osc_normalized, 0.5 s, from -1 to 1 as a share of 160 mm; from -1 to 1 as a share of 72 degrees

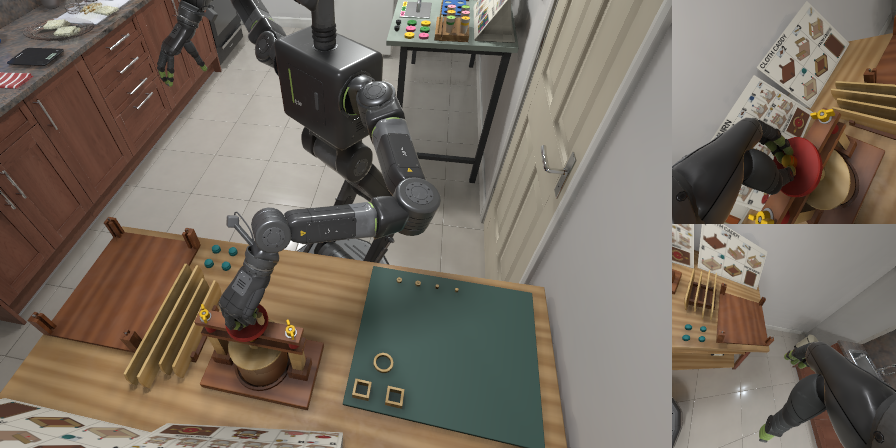R 272 -318 437, 0 0 -100, 100 0 0, 96, tips 15 -12 123, 21 106 124, 4 106 125, -13 107 122, -28 104 102. L 566 380 261, 0 1 -100, -99 -13 0, 12, tips 15 -33 124, 24 -61 125, 6 -58 125, -10 -43 55, -22 -42 51. Base. Camera 696 861 1042, -42 -52 -74, -74 67 -4

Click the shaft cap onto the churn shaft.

[-0.008, -0.004, 0.001, 0.000, 0.000, 0.000, -1.00, 0.000, 0.000, 0.000, 0.000, 0.000, 0.000, 0.000, 0.000, 0.000, 0.000, 0.000, 0.000, 0.000, 0.000, 0.000, -0.007, -0.002, -0.049, 0.003, -0.001, 0.000, 0.99, 0.002, -0.012, -0.006, -0.004, 0.006, 0.001, 0.000, 0.000, 0.000, 0.000, 0.000, 0.000, 0.000, 0.000, 0.000, 0.000, 0.000, 0.000]
